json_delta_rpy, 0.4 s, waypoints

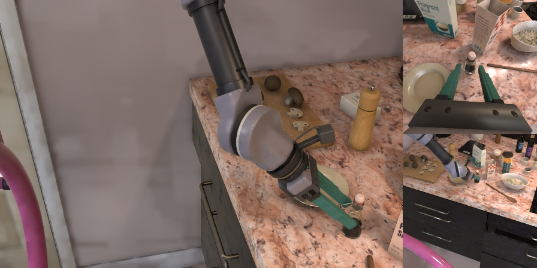R 130 -842 52, -8 -74 -67, -99 11 0, 42. Camera -487 -574 673, 81 -1 -59, -2 -100 0

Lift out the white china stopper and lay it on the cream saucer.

{"arm": {"position": {"x": 0.6, "y": -1.2, "z": 26.6}, "rotation": {"roll": 9.7, "pitch": -1.4, "yaw": -0.6}}}
